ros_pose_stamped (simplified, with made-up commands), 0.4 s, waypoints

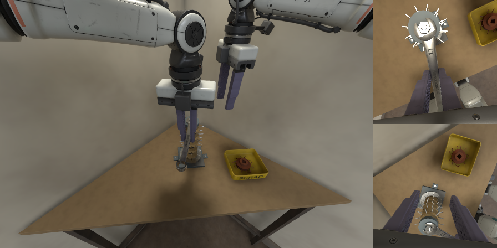R 531 -195 282, 0 0 -100, -100 -6 0, 60. L 439 -58 221, 0 -3 -100, -33 -94 3, 17. Base. Camera 154 -14 506, 77 -10 -63, -14 -99 0
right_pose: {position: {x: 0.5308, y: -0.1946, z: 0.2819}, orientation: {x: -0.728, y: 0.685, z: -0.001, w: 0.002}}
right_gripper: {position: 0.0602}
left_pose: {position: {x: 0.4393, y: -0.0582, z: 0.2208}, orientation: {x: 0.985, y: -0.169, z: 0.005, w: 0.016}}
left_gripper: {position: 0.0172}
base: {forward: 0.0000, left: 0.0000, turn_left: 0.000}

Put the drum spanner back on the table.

right_pose: {position: {x: 0.5314, y: -0.1928, z: 0.2818}, orientation: {x: -0.728, y: 0.685, z: -0.001, w: 0.000}}
left_pose: {position: {x: 0.4466, y: -0.0413, z: 0.2208}, orientation: {x: 0.976, y: -0.216, z: 0.007, w: 0.002}}
left_gripper: {position: 0.0000}
base: {forward: 0.0000, left: -0.0001, turn_left: 0.000}
